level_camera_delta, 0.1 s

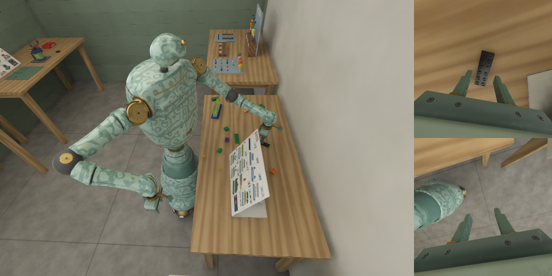R -262 909 380, 0 100 -1, -9 -1 -100, 50. L 368 1041 908, 1 100 -1, -54 -1 -84, 49. Base. Camera 1087, -2 74 67, 100 3 0

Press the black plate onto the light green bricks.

R500500500 L500500500500500500500 B500500500
